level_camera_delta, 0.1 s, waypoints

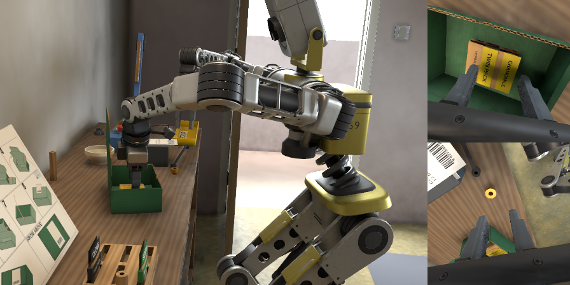R -71 346 1482, -4 97 -25, 98 0 -18, 30. L -180 437 1207, -6 96 26, 23 27 -93, 56. Base. Camera 1203, 1 26 97, 100 -5 0

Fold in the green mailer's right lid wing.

R500500500 L500479499499500500500 B500500500
